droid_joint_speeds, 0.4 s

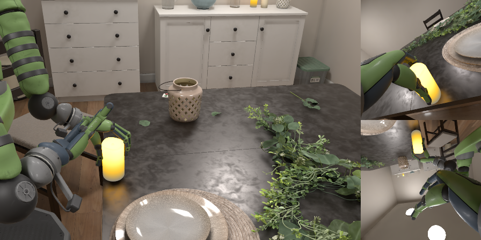R joints 39 26 -18 102 65 107 77, 518 -478 1116, 69 54 49, -23 80 -55, 35, tips 16 5 146, 15 77 144, 6 34 81. L joints -64 66 -12 101 -88 48 141, 523 -222 840, 30 4 -95, -94 -14 -30, 70, tips 14 5 145, 23 -80 145, 5 -81 145. Torso joints 453. Camera 549 -1157 1450, 17 87 -47, 98 -18 3

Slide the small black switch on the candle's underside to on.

[0.00, 0.00, 0.00, 0.00, 0.00, 0.00, 0.00, 0.70, 0.000, 0.000, 0.000, 0.000, 0.000, 0.000, 0.000, 0.000, 0.000, 0.00, 0.01, 0.00, -0.01, 0.00, 0.00, 0.01, 0.54, 0.000, 0.000, 0.000, 0.000, 0.000, 0.000, 0.000, 0.000, 0.000, 0.000]
